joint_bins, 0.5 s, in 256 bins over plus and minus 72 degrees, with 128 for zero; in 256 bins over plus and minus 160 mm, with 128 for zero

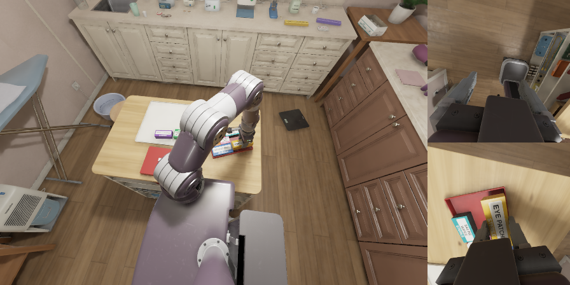R joints 124 46 36 80 0 18 35, -157 -516 81, -1 -1 -100, -35 94 0, 43. L joints 18 24 19 108 0 28 -18, 403 299 242, 0 0 -100, 0 -100 0, 94. Torso joints 878. Base. Head -83 62. Camera -46 -66 885, 5 -47 -88, -99 -12 0

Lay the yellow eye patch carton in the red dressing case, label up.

128 128 128 128 128 128 129 109 128 128 128 128 128 128 128 255 128 127 128 128 128 128
